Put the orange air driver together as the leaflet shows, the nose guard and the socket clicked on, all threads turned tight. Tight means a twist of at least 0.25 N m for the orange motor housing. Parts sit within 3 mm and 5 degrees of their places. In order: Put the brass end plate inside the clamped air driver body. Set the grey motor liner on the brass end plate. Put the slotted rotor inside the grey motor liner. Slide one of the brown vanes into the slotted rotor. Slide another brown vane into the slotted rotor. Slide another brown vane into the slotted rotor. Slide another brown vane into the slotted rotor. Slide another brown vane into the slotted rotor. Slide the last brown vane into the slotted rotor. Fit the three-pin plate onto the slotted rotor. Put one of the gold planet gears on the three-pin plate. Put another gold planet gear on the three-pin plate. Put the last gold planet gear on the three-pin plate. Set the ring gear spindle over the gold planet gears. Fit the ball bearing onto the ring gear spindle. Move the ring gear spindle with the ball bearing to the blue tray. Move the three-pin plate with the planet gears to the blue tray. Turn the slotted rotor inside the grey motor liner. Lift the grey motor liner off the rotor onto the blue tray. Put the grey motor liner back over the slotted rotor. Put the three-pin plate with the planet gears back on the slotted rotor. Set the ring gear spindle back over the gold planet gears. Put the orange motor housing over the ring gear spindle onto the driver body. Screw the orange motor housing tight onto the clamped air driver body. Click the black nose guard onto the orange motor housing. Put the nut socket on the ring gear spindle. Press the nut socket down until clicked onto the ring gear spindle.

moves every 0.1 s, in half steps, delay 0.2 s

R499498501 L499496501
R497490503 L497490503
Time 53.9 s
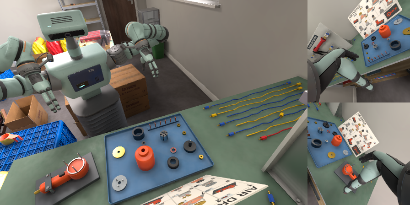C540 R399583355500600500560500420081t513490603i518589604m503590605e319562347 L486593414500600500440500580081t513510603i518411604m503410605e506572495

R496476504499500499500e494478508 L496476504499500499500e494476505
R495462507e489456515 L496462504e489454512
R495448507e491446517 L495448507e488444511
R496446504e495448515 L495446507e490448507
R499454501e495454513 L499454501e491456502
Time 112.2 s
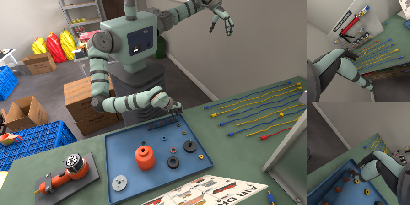C540 R514644385500600500590500543007t513525604i513553605m505537563e424614388 L578565449500600500433500575081t513510603i518411604m503410605e585538536

R497500503
hold
hold
Rt500503500i500498500
Rt500505500i500495500
hold
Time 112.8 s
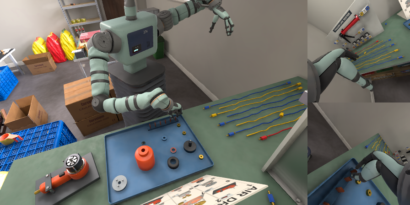C540 R514646385500600500590500544007t513526604i513553605m505537563e425615389 L578565449500600500433500575081t513510603i518411604m503410605e585538536

Rt500505500i501495500
Rt500504500i501495500
Rt500504500i501495500
Rt500504500i501495500
Rt500502499i500497499
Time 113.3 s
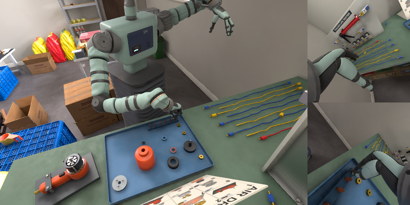C540 R514646385500600500590500543000t513532605i514546606m505537563e425615389 L578565449500600500433500575081t513510603i518411604m503410605e585538536

Rt501506498i501493497m500500499
R497498500t501511495i502490495m500500497
Rt501514494i502490495
Rt501513495m500500497
Rt500511496i501488495m500500497
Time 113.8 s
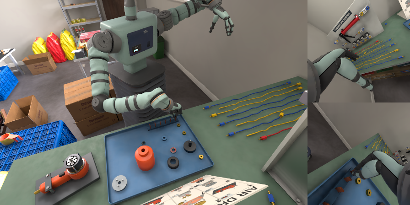C540 R514646385500600500590500543000t513533604i515544606m505537561e425615389 L579565449500600500433500575081t513510603i518411604m503410605e585538536

hold
hold
R499474501m500500497
R499448501500502500500
R499426501500508500500e504472478
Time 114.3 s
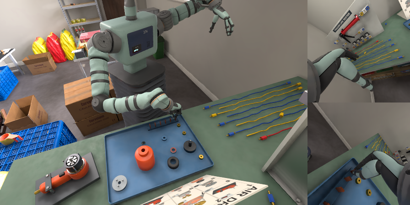C540 R514645385500600500590500543000t513534604i514544605m505537557e424615389 L578565449500600500433500575081t513510603i518411604m503410605e585538536

R497410500500512500500t502510496m500500498e503466473
R489402497501516499500
R479402492501520499500
R459412478501524499500i502489495m500501499
R439430466501528499500
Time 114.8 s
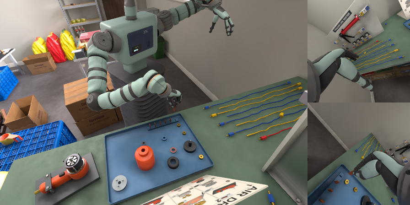C540 R513623384501600500594499533000t512534604i514544605m506537554e424606382 L578565449500600500433500575081t513510603i518411604m503410605e585538536

R423456457501530499500e424472496
R413476452500532497500e413486511
R410490449500534497500e408488521
R410498449500536500500e411486527
R410500449500536500500e416486533
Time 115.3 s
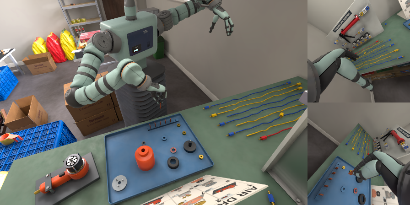C540 R494610373503600500600497505000t513534604i514544605m506538553e406595378 L578565449500600500433500575081t513510603i518411604m503410605e585538536

R410498449499536499500e420488537
R409498450499536499500e429490540
R409500450500534500500e437494541
R410500449500536500500e446496541
R409500447499536499500e453498543
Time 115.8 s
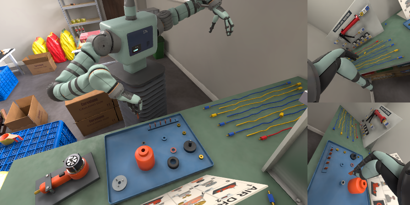C540 R469609359505600499596495471000t512534604i514544605m506538553e382592388 L578565449500600500433500575081t513510603i518411604m503410605e585538536

R409500447497536500500e460502542
R409500450499536501500e466502537
R409500450499536501500e471506534
R409500447497536500500e477508531
R410500449499536499500e482506527
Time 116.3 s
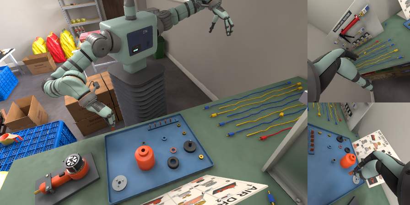C540 R445609344505600497581494441000t512533604i514544605m506538553e369592399 L578565449500600500433500575081t513510603i518411604m503410605e585538536

R409500450499536499500e486506523
R409502450499536501500e491508519
R410508452499536501500
R424522458497532500500
R442534469499526501500
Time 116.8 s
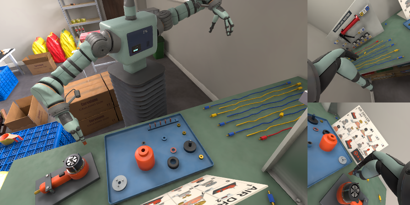C540 R421610330505600494557492418000t512533604i514544605m506538553e365593406 L578565449500600500433500575081t513510603i518411604m503410605e585538536

R467540484499514501500
R489540497
R499524501
hold
hold
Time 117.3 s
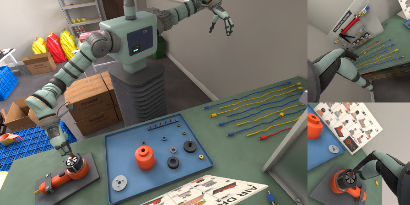C540 R410619324505600492544491411000t512533604i514544605m506538553e365598410 L578565449500600500433500575081t513510603i518411604m503410605e585538536

hold
Rt503511496
hold
R500496503
hold
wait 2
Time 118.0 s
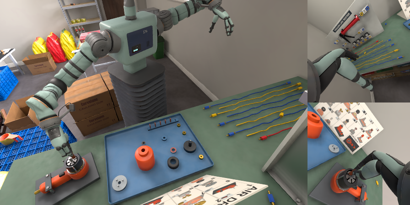C540 R410620324504600492544491411000t513533604i514544605m506538553e365599410 L578565449500600500433500575081t513510603i518411604m503410605e585538536

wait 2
R498500504497498494500
R498502504495496491500
R498502504496496493500
R500500503
R501500501500500500500
R500500500
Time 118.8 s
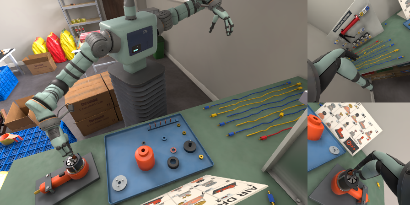C540 R410620324509599490546487412000t513533604i514544605m506538553e366601412 L578565449500600500433500575081t513510603i518411604m503410605e585538536

R500500500
R501500501
R500500503
R498500504
hold
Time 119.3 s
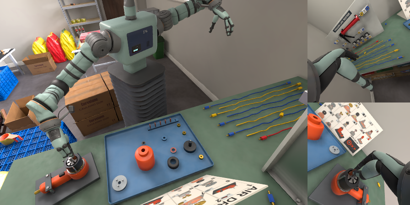C540 R411621324509599490546487412000t513533604i514544605m506538553e366602412 L578565449500600500433500575081t513510603i518411604m503410605e585538536

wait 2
R500498503
R500504503
R500508503
R500508503
R500506503
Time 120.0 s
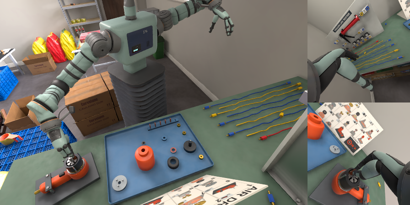C540 R410623324509599490546487412000t513533604i514544605m506538553e366602412 L578565449500600500433500575081t513510603i518411604m503410605e585538536

R500506503
R499506501
R500506500
R501502501
R500498503
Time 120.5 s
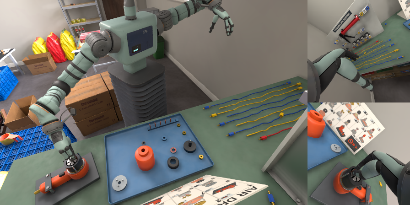C540 R410626324509599490546487412000t513533604i514544605m506538553e367604413 L578565449500600500433500575081t513510603i518411604m503410605e585538536

hold
hold
Rt502509497i501492497
Rt501503499i501497499
Rt500499500i500501500
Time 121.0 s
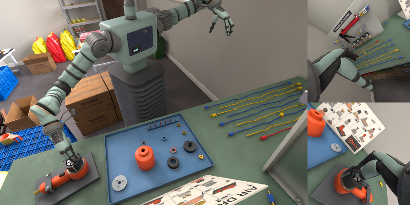C540 R410626324509599490546487412000t513533604i514544605m506538553e367604413 L578565449500600500433500575081t513510603i518411604m503410605e585538536

Rt500499500i500501500
Rt500498500i499502500
Rt500498500
Rt500495500i499506500m500500501
Rt500495500m500498503
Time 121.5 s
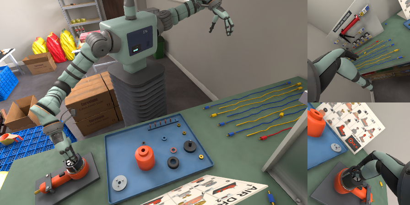C540 R410626324509599490546487412000t513531604i514546605m506538553e367604413 L578565449500600500433500575081t513510603i518411604m503410605e585538536

Ri499505500m500499503
R500496503m500499506
R500492503t500497501i500502500m500500504
R501474504e499494493
R505456506500498500500m500500502e495484488
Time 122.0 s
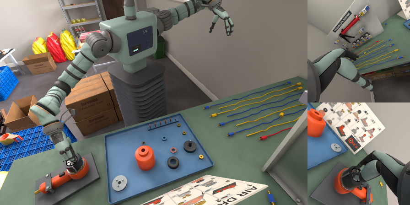C540 R410626324509599490546487412004t512527604i513552605m506536558e367604413 L578565449500600500433500575081t513510603i518411604m503410605e585538536

R532458520500488500500e494480487
R560468537501476501500m500500502e496484487
R577480549503468503500t501501500e504490486
R585490552503464503500m500500502
R588496552501464501500
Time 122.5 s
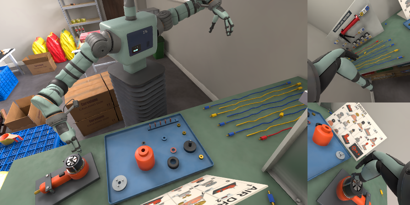C540 R420618329509599492556488418007t512525605i513553605m506536561e366601411 L578565449500600500433500575081t513510603i518411604m503410605e585538536

R587498554501464501500
R589496554503464503500e518496470
R589496554503464503500e524496464
R589496554501464501500e530498462
R587496554501464501500e535500461
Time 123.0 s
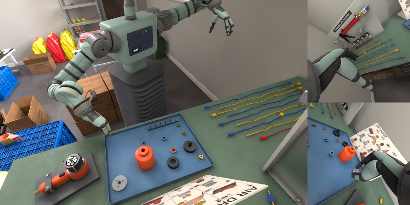C540 R444617344508600496581492441006t513526605i513553605m506536563e369599405 L578565449500600500433500575081t513510603i518411604m503410605e585538536

R587498554503464503500e542500457
R589498554501464501500e553502454
R589496554501464501500e557504456
R589496554501466501500e565506455
R589496554501466501500e572508457
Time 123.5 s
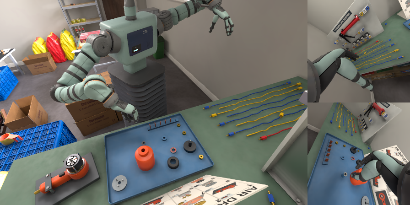C540 R468617358505600499596495471006t513526605i513553605m506536563e379598394 L578565449500600500433500575081t513510603i518411604m503410605e585538536

R589498554500464503500e580510460
R589500554499464501500e587514467
R588506555499464501500e590518475
R581526551500466503500e587528489
R571548543500470503500
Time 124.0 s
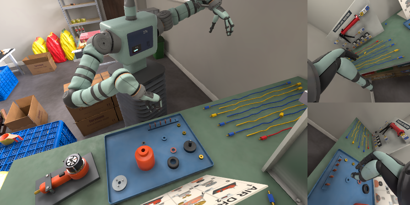C540 R492618372502600500600498504006t513526605i513553605m506536563e399600383 L578565449500600500433500575081t513510603i518411604m503410605e585538536

R549564531500476500500
R527574518499480499500
R509566510499488499500
R500550503
R499526501
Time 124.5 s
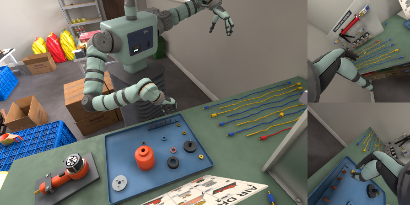C540 R506635381500600500596500528006t513526605i513553605m506536563e416609385 L579565449500600500433500575081t513510603i518411604m503410605e585538536

R499506501
hold
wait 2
R499498501500498500500
hold
R499496501500500500500
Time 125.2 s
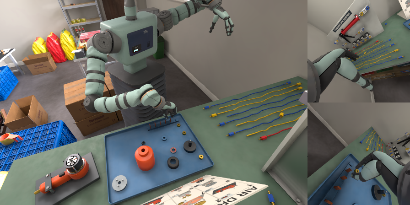C540 R506640381500600500596500528006t513526605i513553605m506536563e416613387 L578565449500600500433500575081t513510603i518411604m503410605e585538536

hold
hold
R502504509500490500500
R505512514500482500500e517510506
R504518513500486500500
R502520509500492500500
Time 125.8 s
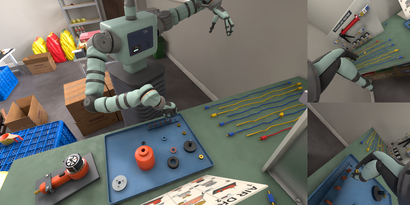C540 R507640381500600500595500532006t513526605i513553605m506536563e416613387 L578565449500600500433500575081t513510603i518411604m503410605e585538536

R501518504
R499510501
hold
R499498501
R499498501
